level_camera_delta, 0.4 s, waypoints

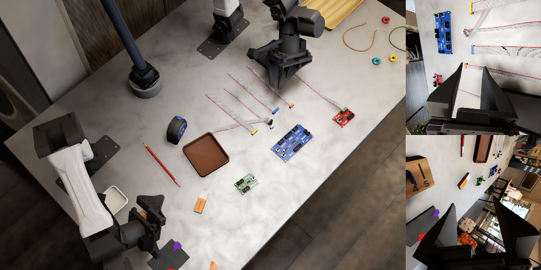R -146 1139 360, 72 51 47, 18 -80 58, 72. L 177 1166 745, 5 83 -55, -45 51 73, 39. Camera 1246, -3 90 44, 100 3 0

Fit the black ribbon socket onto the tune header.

R539508518485473513497 L489508480517526482494
